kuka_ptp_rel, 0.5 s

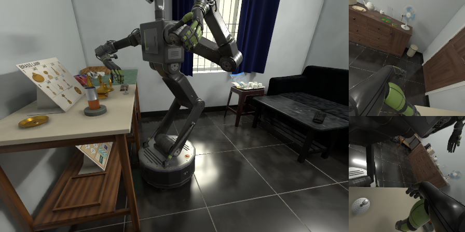R joints 62 60 -77 124 103 -58 -62, 314 -118 895, 10 12 -99, -38 92 7, 76, tips 15 1 124, 21 92 125, 4 92 125, -13 93 121, -28 94 107. L joints -40 55 103 141 83 -105 111, 252 462 1162, 75 -32 -57, -17 -94 30, 96, tips 15 12 123, 21 -106 124, 4 -106 125, -13 -107 122, -28 -104 102. Torso joints 416. Base. Camera 678 989 1142, -55 -72 -42, -79 62 -1

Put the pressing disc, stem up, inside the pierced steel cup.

R: PTP_REL {A1 -2.73, A2 8.20, A3 -2.95, A4 2.33, A5 6.89, A6 -4.84, A7 -11.10}
L: PTP_REL {A1 -0.02, A2 0.16, A3 0.07, A4 -0.09, A5 0.05, A6 -0.07, A7 0.06}
